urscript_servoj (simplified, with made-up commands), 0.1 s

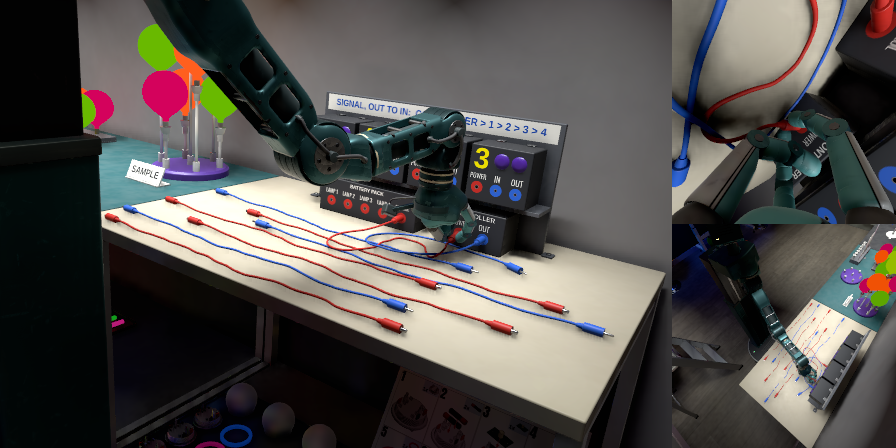R joints 19 37 66 0 -101 -18, 651 -170 27, 67 -2 -74, 74 -2 67, 24, tips 0 30 106, 13 8 153, -14 8 153. Torso joints 615. Base. Camera -373 -567 367, 80 52 -29, 56 -82 8
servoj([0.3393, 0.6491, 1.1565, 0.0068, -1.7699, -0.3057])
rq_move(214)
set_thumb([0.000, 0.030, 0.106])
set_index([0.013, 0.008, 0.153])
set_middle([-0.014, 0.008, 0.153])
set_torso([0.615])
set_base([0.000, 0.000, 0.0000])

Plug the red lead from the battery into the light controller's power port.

servoj([0.3384, 0.6493, 1.1550, 0.0071, -1.7695, -0.3056])
rq_move(242)
set_thumb([0.000, 0.029, 0.106])
set_index([0.012, 0.007, 0.152])
set_middle([-0.004, 0.002, 0.150])
